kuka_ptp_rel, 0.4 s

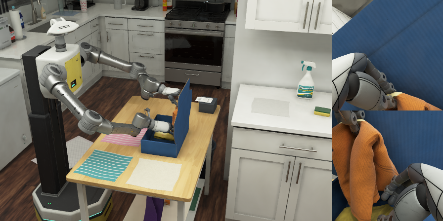R joints 55 42 -84 85 -10 -32 145, 757 -55 64, 29 63 -72, 95 -25 17, 27, tips 15 29 134, 25 72 135, 7 73 135, -11 73 131. L joints 65 26 -69 86 2 -67 83, 811 -9 217, 52 -2 -86, -86 5 -52, 0, tips 17 -40 136, 26 -56 136, 7 -57 137, -11 -51 132. Torso joints 740. Base. Camera 1158 -2076 1245, -19 87 -45, 98 21 0

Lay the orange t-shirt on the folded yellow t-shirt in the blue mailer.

R: PTP_REL {A1 0.15, A2 -1.82, A3 0.04, A4 -0.88, A5 0.36, A6 -0.91, A7 -0.49}
R: GRIP(27.1)
L: GRIP(0.0)
L: SET_thumb({thumb_x 0.0, thumb_y -0.1, thumb_z -0.9})
